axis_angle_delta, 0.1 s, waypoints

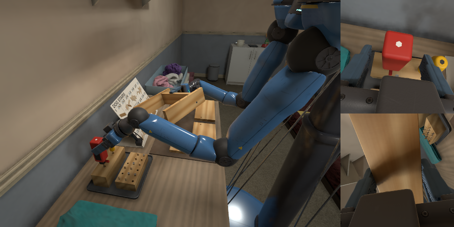R 545 -167 226, 41 91 -11, -32 3 -95, 72. L 697 297 211, 75 12 -65, 15 -99 0, 80. Base. Camera 254 707 681, 29 -80 -52, -94 -34 0

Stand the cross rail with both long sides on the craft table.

right position: 0.3 0.7 1.2; rotation: -0.40 -0.91 0.06 7.9; gripper: 6.2
left position: -2.7 -2.4 2.1; rotation: -0.15 -0.90 -0.41 0.3; gripper: 4.2
base: 0.0 0.0 0.0
